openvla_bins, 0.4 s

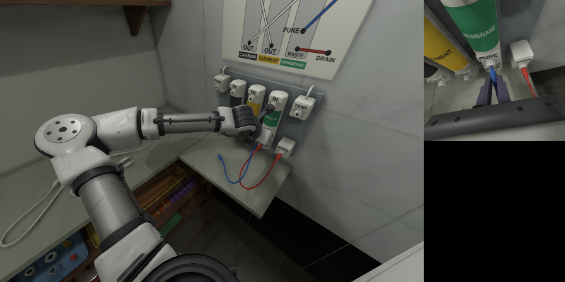R 185 -8 593, 47 20 86, 75 43 -51, 13. Base. Head -19 41. Camera 554, 0 -76 -66

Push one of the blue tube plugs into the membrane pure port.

133 124 132 128 128 128 0 128 128 128 128 128
